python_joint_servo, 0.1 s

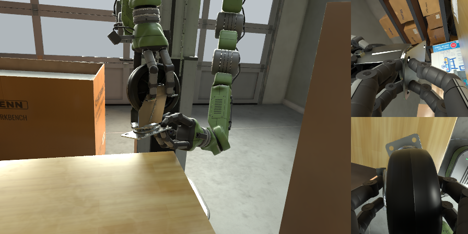R joints 2 -21 87 56 132 143 -66, 518 -185 1013, 20 12 -97, -96 -19 -22, 60, tips 18 -40 146, 18 36 146, -18 37 146, -18 -46 147. L joints -23 12 19 22 163 -84 -139, 524 -165 915, 38 -85 38, 43 -20 -88, 0, tips 18 5 146, 18 -9 146, -18 -8 146, -18 6 145. Torso joints 736. Camera 1105 -303 1183, -89 27 -37, 26 96 8
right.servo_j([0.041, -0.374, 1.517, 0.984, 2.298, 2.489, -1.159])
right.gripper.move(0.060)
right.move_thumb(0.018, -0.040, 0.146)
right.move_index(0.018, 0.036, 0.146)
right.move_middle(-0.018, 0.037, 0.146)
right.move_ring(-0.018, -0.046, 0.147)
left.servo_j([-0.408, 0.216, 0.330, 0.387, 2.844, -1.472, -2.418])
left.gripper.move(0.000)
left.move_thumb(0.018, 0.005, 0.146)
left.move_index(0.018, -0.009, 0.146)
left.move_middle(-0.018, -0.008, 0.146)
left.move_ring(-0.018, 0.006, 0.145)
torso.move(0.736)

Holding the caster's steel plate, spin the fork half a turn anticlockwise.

right.servo_j([0.039, -0.411, 1.533, 1.012, 2.285, 2.488, -1.334])
right.gripper.move(0.045)
right.move_thumb(0.018, -0.008, 0.137)
right.move_index(0.018, -0.009, 0.129)
right.move_middle(-0.018, -0.008, 0.129)
right.move_ring(-0.018, 0.003, 0.131)
left.servo_j([-0.407, 0.221, 0.328, 0.377, 2.859, -1.491, -2.419])
left.move_thumb(0.018, -0.021, 0.130)
left.move_index(0.018, 0.032, 0.115)
left.move_middle(-0.018, 0.032, 0.115)
left.move_ring(-0.018, -0.029, 0.120)
